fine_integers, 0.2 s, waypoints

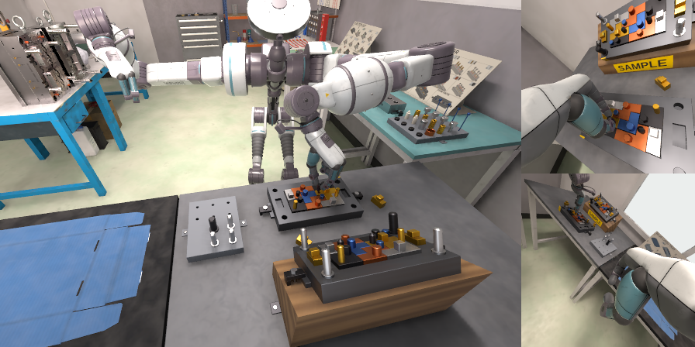R 481 -515 247, 1 0 -100, 82 57 0, 10, tips 24 37 133, 26 80 136, 9 54 93. L 733 114 84, -2 -2 -100, -61 -79 3, 0, tips 22 -43 153, 24 -71 155, 8 -53 81. Base. Camera 1270 -65 573, -77 -1 -64, 0 100 -1
48111,-51524,24690,14528,27774,14,976,2363,3680,13314,2587,7982,13580,864,5410,9291,73271,11406,8402,29472,-10094,-116,0,2160,-4294,15300,2449,-7110,15489,772,-5313,8147,0,0,0

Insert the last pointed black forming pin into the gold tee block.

48109,-51536,24676,14529,27775,-3,973,2372,3718,13313,2585,7888,13569,864,5428,9238,73179,11705,8148,29517,-9983,-230,22,2242,-5159,15011,2613,-6164,15196,773,-5394,8078,-1,7,-1
